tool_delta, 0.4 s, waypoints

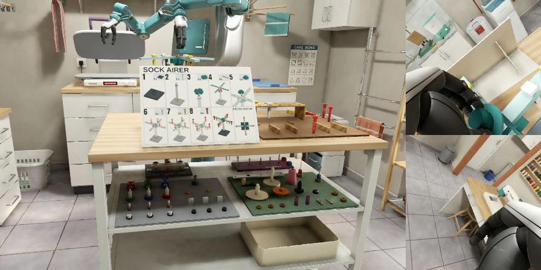R -547 -26 1863, -3 100 -4, -59 -5 -81, 27, tips 15 18 124, 15 76 125, 6 44 75. L -106 -14 1482, 0 100 -3, -31 3 95, 25, tips 15 -27 124, 24 -67 125, 7 -68 125. Base. Camera 1208, 1 27 96, 100 -2 0

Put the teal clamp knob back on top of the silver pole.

R500500500500500500499t500500500m500500500 L503504502499501499485t503482495i499509497m500508497 B500500500
